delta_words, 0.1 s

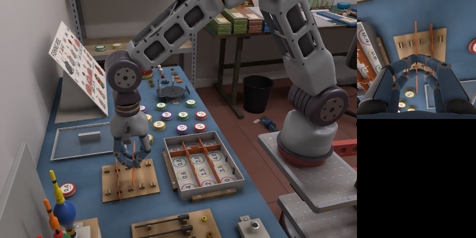R -123 505 589, 0 100 -1, -99 0 -11, 0, tips 18 -5 145, 18 6 145, -18 5 146, -18 -6 145. Camera 583, 0 54 84, 100 0 0

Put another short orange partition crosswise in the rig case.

R right 49 up 1 tipnear 1 cw 20 open 1t500528480i500459468m500458465r500542466
